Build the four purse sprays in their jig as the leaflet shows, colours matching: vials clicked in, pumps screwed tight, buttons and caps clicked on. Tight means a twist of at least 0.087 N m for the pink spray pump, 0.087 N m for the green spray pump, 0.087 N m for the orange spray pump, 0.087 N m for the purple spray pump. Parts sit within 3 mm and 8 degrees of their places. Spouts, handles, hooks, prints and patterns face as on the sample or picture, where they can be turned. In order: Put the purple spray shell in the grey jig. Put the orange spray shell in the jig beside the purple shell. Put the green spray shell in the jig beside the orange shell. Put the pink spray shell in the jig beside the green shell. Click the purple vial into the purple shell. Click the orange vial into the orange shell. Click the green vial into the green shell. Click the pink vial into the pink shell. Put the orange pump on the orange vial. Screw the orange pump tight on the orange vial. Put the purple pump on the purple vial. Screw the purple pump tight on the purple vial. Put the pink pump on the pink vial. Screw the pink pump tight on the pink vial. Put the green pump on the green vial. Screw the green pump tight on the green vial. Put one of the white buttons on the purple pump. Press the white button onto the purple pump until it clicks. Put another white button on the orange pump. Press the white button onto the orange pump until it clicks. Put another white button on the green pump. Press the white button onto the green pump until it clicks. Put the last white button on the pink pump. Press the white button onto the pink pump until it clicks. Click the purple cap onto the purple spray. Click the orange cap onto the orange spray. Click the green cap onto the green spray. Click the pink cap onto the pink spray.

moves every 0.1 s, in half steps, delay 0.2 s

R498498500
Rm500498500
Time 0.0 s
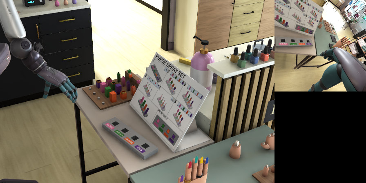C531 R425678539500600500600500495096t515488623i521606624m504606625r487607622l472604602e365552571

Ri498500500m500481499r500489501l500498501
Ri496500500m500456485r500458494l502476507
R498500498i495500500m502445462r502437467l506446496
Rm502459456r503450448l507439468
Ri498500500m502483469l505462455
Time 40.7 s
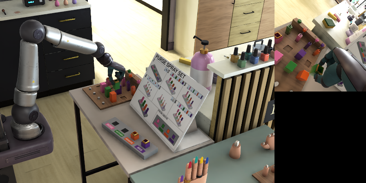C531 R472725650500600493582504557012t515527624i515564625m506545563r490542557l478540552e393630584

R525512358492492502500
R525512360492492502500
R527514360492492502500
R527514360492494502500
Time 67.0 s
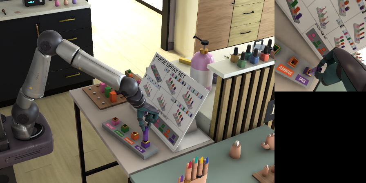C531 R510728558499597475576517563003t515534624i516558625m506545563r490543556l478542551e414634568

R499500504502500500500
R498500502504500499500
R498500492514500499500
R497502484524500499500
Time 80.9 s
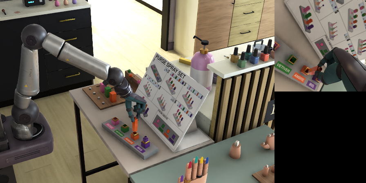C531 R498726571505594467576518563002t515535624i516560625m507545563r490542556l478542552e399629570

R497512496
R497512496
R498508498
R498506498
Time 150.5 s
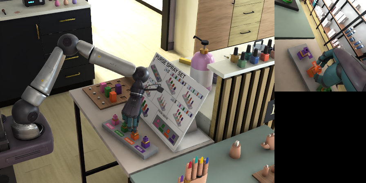C531 R498736569500600500473500404026t514527624i524568625m506568625r490542561l478541555e422656614

R498500498500368500500
R500500498500366498500r500500502l500500501
R500500500500372498500
R498500498500384498500r500501501
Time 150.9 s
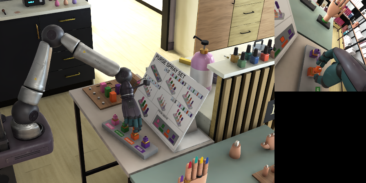C531 R498736568499600501543501410026t514526624i524568625m506567626r490540564l479539559e408643607

R498498500500396498500
R498496498500410498500
R500494498502422498500e494476397
R499494496502430498500
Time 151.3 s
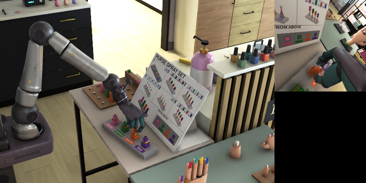C531 R497736569499600500589501455026t514526624i524568625m506567626r490540566l478539559e401633588

R501496496500434498500e502490416
R499496496500434498500e505496422
R500496498500434498500
R500496498502434498500
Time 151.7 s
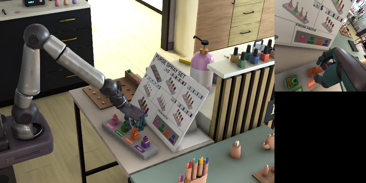C531 R497736569499600500600501494026t514526624i524568625m506567626r490540566l478539559e401630572

R500496498502434498500
R502496498502420498500
R502496500502402498500
R502496498502386500500e557530429
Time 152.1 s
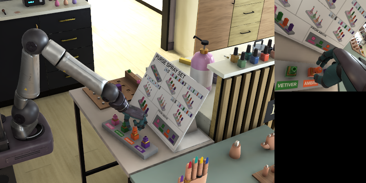C531 R497736568499600500595501531026t514526624i524568625m506567626r490540566l478539559e402630560

R502496498502374500500
R500498498502368500500
R497500496502366500500
R497500495502366500500
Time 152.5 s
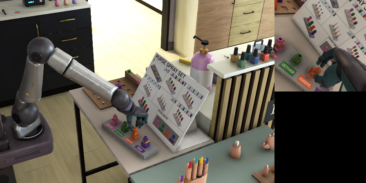C531 R498735569500600499558501582026t514526624i524568625m506567626r490540566l478539559e410634549

R497500495500368500500
R499502496500380500500
R499502496500400502500
R497502496498432502500
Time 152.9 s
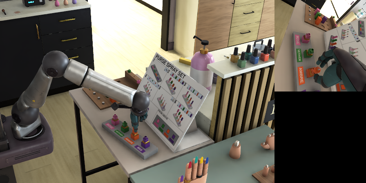C531 R498735569501600500486500599026t514526624i524568625m506567626r490540566l478539559e425644541

R498500498498462500500
hold
hold
hold
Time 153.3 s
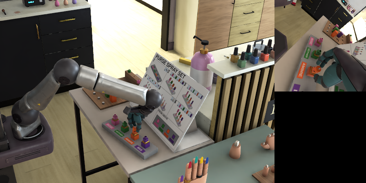C531 R498736568500600500450500587026t514526624i524568625m506567626r490540566l478539559e434651540

hold
hold
hold
R496498501
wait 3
Rt501506501i500493500m500494500
Rt501510501i500490500
Rt500506500i500495500m500494499
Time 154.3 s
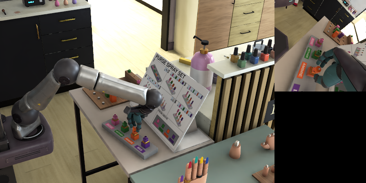C531 R498736568500600500449500586026t514526624i524568625m506567626r490540566l478539559e434651540

Rt500505500i500495500m500495500
Rt501510497i499494498m500495498r500500499
Rt502520493i498489496m499492496r500500497l501500498
Rt502519493i498491496
